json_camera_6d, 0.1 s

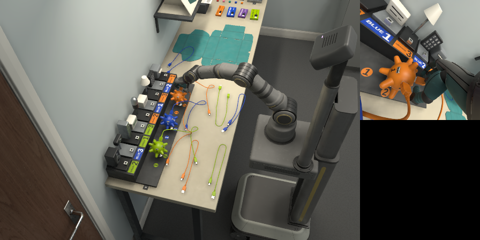R 7 -163 1958, 12 56 82, -80 -43 41, 17, tips 13 19 90, 14 61 92, 5 36 58. Base. Camera 1491, -7 -64 -77
{"arm": {"position": [0.007, -0.163, 1.958], "rotation": [-0.583, 0.708, -0.399, -0.804, -0.432, 0.409], "gripper": 0.017, "thumb": [0.013, 0.019, 0.090], "index": [0.014, 0.061, 0.092], "middle": [0.005, 0.036, 0.058]}, "base": [0.000, 0.000, 0.000]}

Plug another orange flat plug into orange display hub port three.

{"arm": {"position": [0.005, -0.167, 1.949], "rotation": [-0.583, 0.707, -0.400, -0.804, -0.432, 0.408], "gripper": 0.018, "thumb": [0.013, 0.018, 0.090], "index": [0.014, 0.060, 0.092], "middle": [0.005, 0.037, 0.062]}, "base": [0.000, 0.000, 0.000]}
